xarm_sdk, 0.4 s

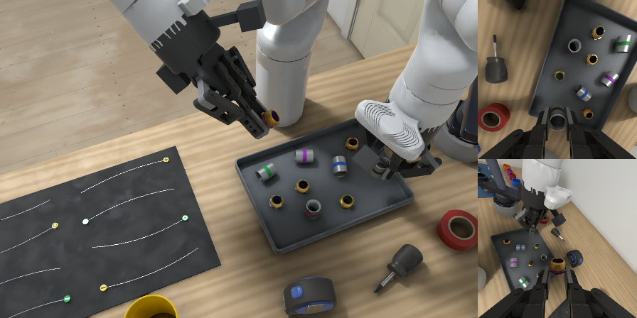R 254 -306 221, 11 74 -66, 92 17 34, 21. L 167 -126 91, -2 -5 -100, -43 -90 5, 22. Camera 568 -180 664, -48 -22 -85, -40 92 -2
right.set_servo_cartesian([253.9, -305.5, 221.5, 152.8, -41.6, 119.4])
right.set_gripper_position(210)
left.set_servo_cartesian([167.3, -125.9, 91.3, 177.2, -0.3, -25.5])
left.set_gripper_position(216)

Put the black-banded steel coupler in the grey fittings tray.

right.set_servo_cartesian([253.8, -305.6, 221.6, 152.8, -41.6, 119.4])
right.set_gripper_position(2)
left.set_servo_cartesian([164.8, -119.8, 47.5, 180.0, -0.6, -30.3])
left.set_gripper_position(0)
